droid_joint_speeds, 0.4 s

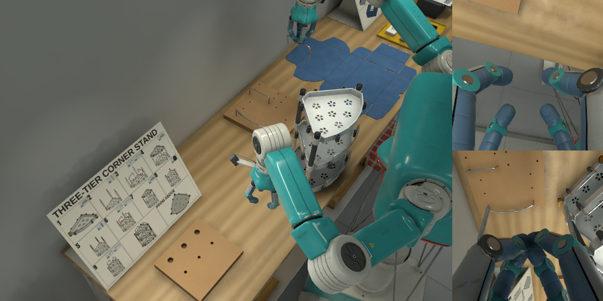R joints 114 54 -74 76 114 -106 -62, 489 -190 388, 4 4 -100, -41 91 2, 0, tips 0 -5 122, 7 0 122, 0 6 122, -7 0 122. L joints 95 85 -65 108 -67 104 2, 401 353 305, 0 0 -100, 71 -71 -1, 39, tips 0 26 123, 27 0 123, 0 -26 123, -26 0 123. Torso joints 402. Camera 243 980 1268, 25 -58 -77, -92 -39 0

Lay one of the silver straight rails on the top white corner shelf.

[0.31, -0.25, -0.02, 0.34, 0.12, 0.34, 1.37, 1.00, 0.000, 0.000, 0.000, 0.000, 0.000, 0.000, 0.000, 0.000, 0.000, 0.000, 0.000, 0.000, 0.00, 0.00, 0.00, 0.00, 0.00, 0.00, 0.00, 0.69, 0.000, 0.000, 0.000, 0.000, 0.000, 0.000, 0.000, 0.000, 0.000, 0.000, 0.000, 0.000, 0.000]
